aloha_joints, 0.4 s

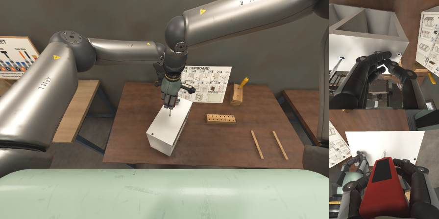R joints 119 14 -116 109 -62 19 27, 466 -25 399, 2 3 -100, -92 39 -1, 36, tips 0 -22 143, 23 27 145, 0 31 146, -23 -15 137. L joints 94 5 -116 69 -51 29 -44, 564 -64 278, -16 -34 -93, 91 -43 1, 0, tips 0 8 144, 23 7 139, 0 -6 147, -23 -2 145. Torso joints 921. Base. Head 0 57. Camera 119 0 855, 54 0 -84, 0 -100 0
[1.640, 0.094, -2.026, 1.205, -0.887, 0.501, -0.769, 0.00, 0.000, 0.008, 0.144, 0.023, 0.007, 0.139, 0.000, -0.006, 0.147, -0.023, -0.002, 0.145, 2.077, 0.243, -2.024, 1.910, -1.075, 0.338, 0.479, 0.28, 0.000, -0.022, 0.143, 0.023, 0.027, 0.145, 0.000, 0.031, 0.146, -0.023, -0.015, 0.137, 0.921, 0.000, 0.000, 0.000, 0.001, 1.000]

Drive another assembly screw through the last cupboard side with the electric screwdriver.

[1.628, 0.088, -2.034, 1.183, -0.885, 0.517, -0.778, 0.00, 0.000, 0.006, 0.143, 0.023, -0.002, 0.146, 0.000, -0.002, 0.145, -0.023, -0.002, 0.146, 2.050, 0.241, -2.039, 1.903, -1.069, 0.323, 0.506, 0.16, 0.000, 0.014, 0.123, 0.023, 0.003, 0.139, 0.000, 0.004, 0.138, -0.023, -0.016, 0.136, 0.920, 0.000, 0.000, 0.000, 0.001, 1.001]
